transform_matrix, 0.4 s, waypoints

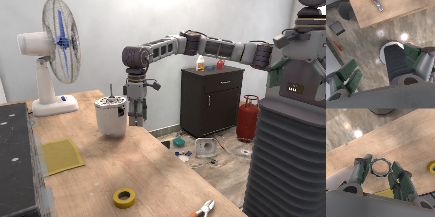R 674 -299 140, 1 1 -100, 63 78 1, 55. L 436 136 322, -1 0 -100, 0 -100 0, 112. Camera 1003 439 490, -48 -80 -36, -86 51 0
right matrix: -0.776 0.630 0.006 0.674 0.630 0.776 0.005 -0.299 -0.001 0.008 -1.000 0.140; gripper: 0.055
left matrix: 1.000 0.001 -0.005 0.436 0.001 -1.000 0.001 0.136 -0.005 -0.001 -1.000 0.322; gripper: 0.112

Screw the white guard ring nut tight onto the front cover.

right matrix: -0.852 0.523 0.002 0.684 0.523 0.852 0.001 -0.343 -0.001 0.002 -1.000 0.223; gripper: 0.049
left matrix: 1.000 0.001 -0.005 0.436 0.001 -1.000 0.000 0.136 -0.005 0.000 -1.000 0.322
